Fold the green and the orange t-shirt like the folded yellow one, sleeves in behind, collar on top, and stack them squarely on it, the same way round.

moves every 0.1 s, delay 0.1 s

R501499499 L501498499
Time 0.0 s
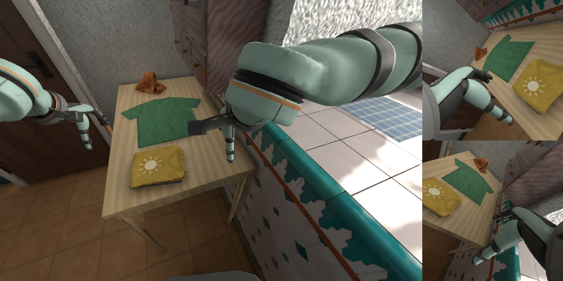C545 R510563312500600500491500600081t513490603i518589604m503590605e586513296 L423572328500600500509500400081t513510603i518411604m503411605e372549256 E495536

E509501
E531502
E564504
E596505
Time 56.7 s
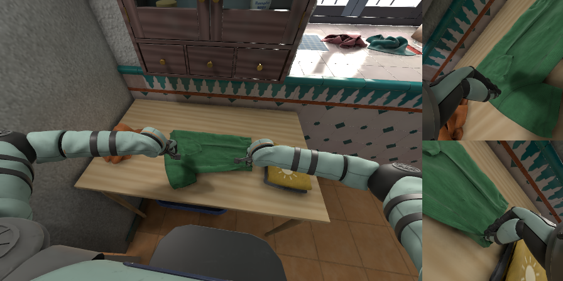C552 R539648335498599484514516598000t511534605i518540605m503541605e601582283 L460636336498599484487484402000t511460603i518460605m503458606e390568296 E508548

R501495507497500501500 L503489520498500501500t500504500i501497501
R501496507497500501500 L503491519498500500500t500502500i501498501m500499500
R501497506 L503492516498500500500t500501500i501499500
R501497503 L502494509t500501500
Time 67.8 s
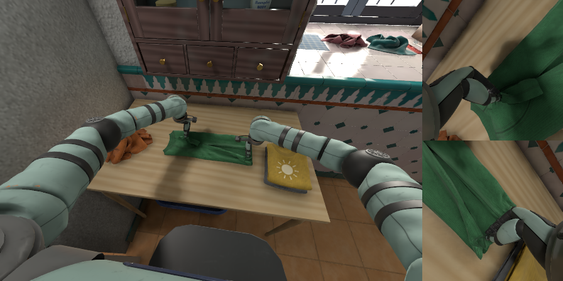C552 R541652347494591459512541590000t510534604i516545605m504547605e589581290 L468650376495591459488459410001t510468604i515456605m503452606e428576314 E508548

R500497498502500500500i502520500m500515500 L500497497502500500500t502520500i502481499m500486499
R500496497503500499500t500491500i501509500 L499497496503500500500t501509500i501492499m500495499
R500495497505500499500t500498500i500503500 L499496495504500499500t500503500i501498500
R497492497508500499500 L500493494508500499500
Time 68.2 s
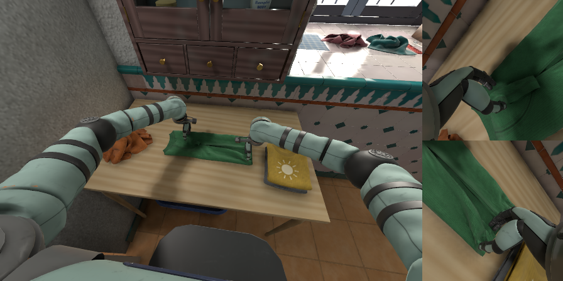C552 R541651347495592462513539591040t513513605i518566606m504564605e590580290 L467649375495592462488462408040t513487604i518434605m503434605e425575313 E508548

R494488497512500498500 L501491492512500499500
R491486497513500498500 L502489490513500498500
R488486497513499498500 L502489489513500498500
R486490499513500498500 L502491489513500498500t500499500
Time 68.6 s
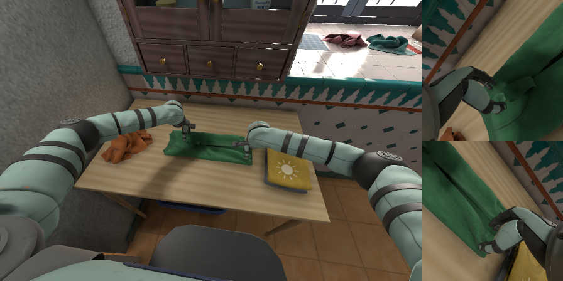C552 R538648347497597477513523596040t513513605i518566606m504566605e593580289 L468646373496597477487477404041t513488604i518434605m503434605e415574311 E508548

R484495501512500499500 L502493489512500498500
R480498502512500499500e488506503 L502495489511500498500
R476498503511500499500 L503495490511500498500
R474498504510500499500 L503496490510500498500
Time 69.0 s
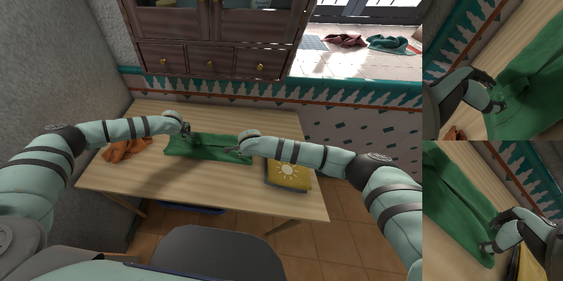C552 R530645349500600498514502599040t513513605i517566606m504566605e591582289 L469644369500600498487498401040t513487604i518434605m503434605e408575307 E508548

R474499505510500499500 L502497490509500499500e493505494
R474499505509500499500 L502497491509500499500
R477499504508500499500 L502498492507500499500
R487498502 L501498495504500500500
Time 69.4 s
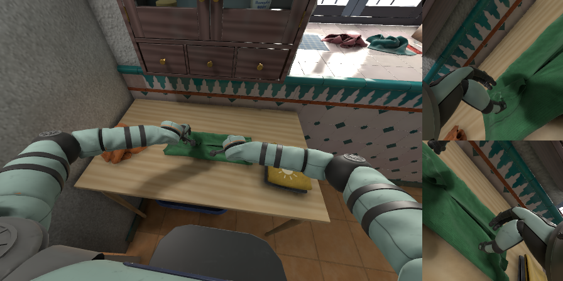C552 R518645352501599511513489598040t513513605i517566606m504566605e582586291 L470643365502599512487512402040t513487604i518434605m503434605e404577303 E508548

hold
hold
R501499498
R502499498 L501499499
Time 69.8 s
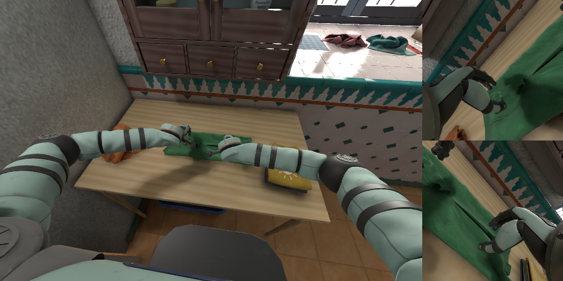C552 R516645352502599513513486598040t513513605i517566606m504566605e579587291 L470643365502599514487514402040t513487604i518434605m503434605e404578302 E508548

R507502497 L502504498
R514506496 L504508498
R518508495e513499496 L506510499
R520508495 L506511499
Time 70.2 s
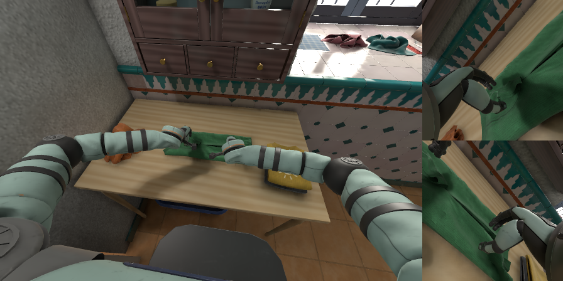C552 R520647351502599513513486598040t513513605i517566606m504566605e581588290 L471645365502599514487514402040t513487604i518434605m503434605e405580302 E508548

R520507496 L504511501
R520507496 L504510501
R519506496 L503507502
R517504497 L502504503
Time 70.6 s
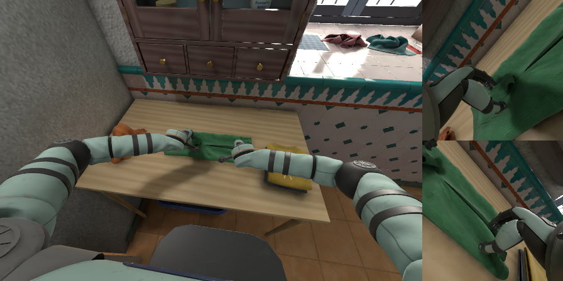C552 R529651350502599514513486598040t513513605i518566606m504566605e587588287 L473651365501599514487514402040t513487604i518434605m503434605e407583302 E508548

R516502498 L501501506
R516501500 L500500509
R516500503e508494500 L499499514
R514499505e506493501 L499499518
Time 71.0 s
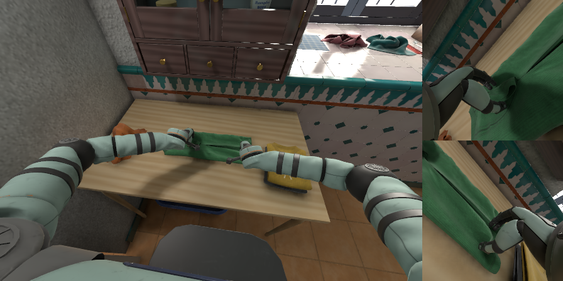C552 R536653350502599514513486598040t513513605i517566606m504566605e593587285 L473652369501599514487514402040t513487604i518434605m503434605e410584303 E508548

R512499507e504495501 L498498520
R510499508e501496502 L497498520
R507499509 L497499520
R506498511 L497498520
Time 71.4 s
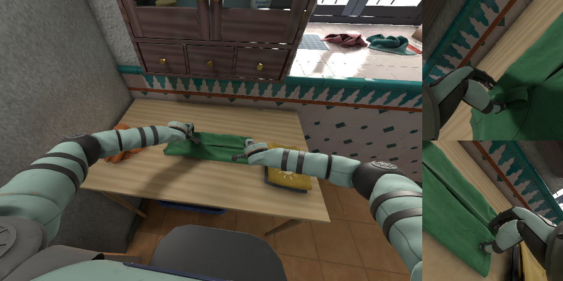C552 R541653353502599513513487598040t513513605i517566606m504566605e595585285 L472652378501599513487513402040t513487604i518434605m503434605e414583306 E508548

R505499512 L496498520
R504499512 L497498519e514494508
R503498510 L497498515
R503497507 L498497511
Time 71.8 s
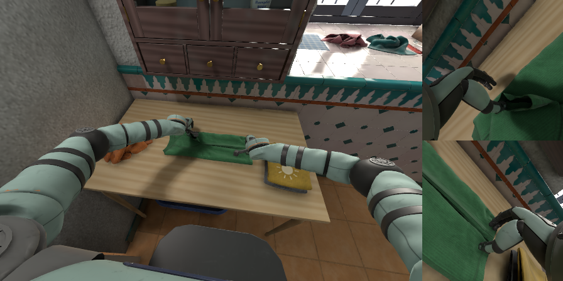C552 R543653359502599513513487598040t513513605i517566606m504566605e593583286 L471652387502599514487514402040t513487604i518434605m503434605e419581309 E508548

R502494505499500500500 L498494507499500500500
R502490503498500500500 L498490504498500500500
R502485502498500500500 L499486502498500500500
R502481501498500500500 L499482502498500500500
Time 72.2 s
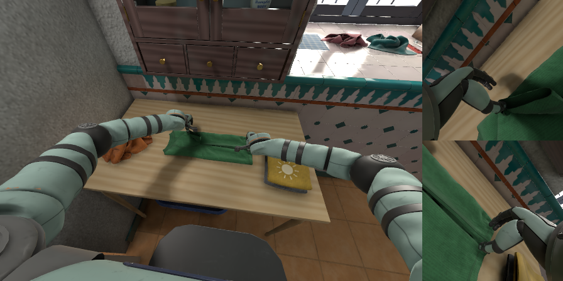C552 R544650361502599511513489598040t513513605i517566606m504566605e593582288 L470650390502599511487512402040t513487604i518434605m503434605e421578311 E508548

R501480500498500500500e503486505 L500481501498500501500
R501482500e502487504 L500483500
R501489500499500500500 L500489499499500500500
R500496499
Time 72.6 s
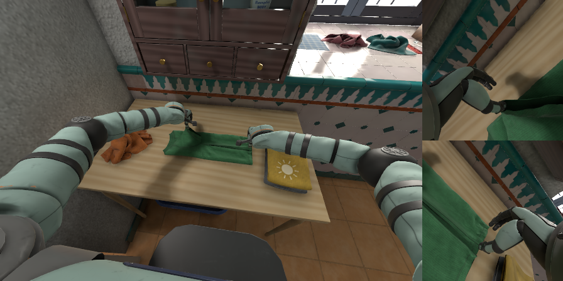C552 R544643362502600509513491599040t513513605i517566606m504566605e595577289 L470643391501600509487509401040t513487604i518434605m503434605e420574312 E508548

hold
R500498499 L500498499
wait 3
L499498498
hold
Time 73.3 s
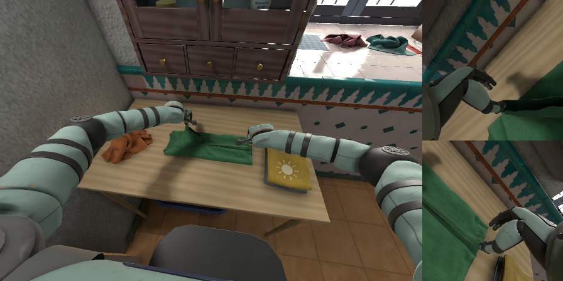C552 R544643362502600509513491599040t513513605i517566606m504566605e595576289 L470643391501600509487509401040t513487604i518434605m503434605e420574312 E508548

hold
hold
L503503503499500500500
L505508507
L506507509498501501500
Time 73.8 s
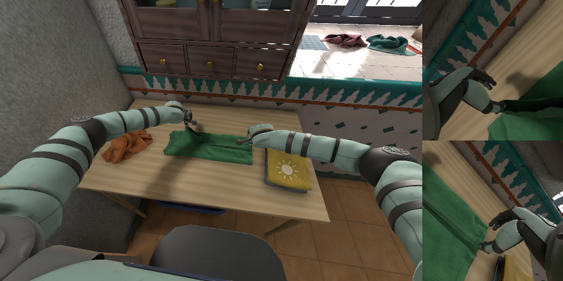C552 R544643362502600509513491599040t513513605i517566606m504566605e595576289 L470644392501600508487508401040t513487604i518434605m503434605e421574313 E508548

L508505510497501501500
L512502513497503501500
L514500513497505501500
L515498509498506500500
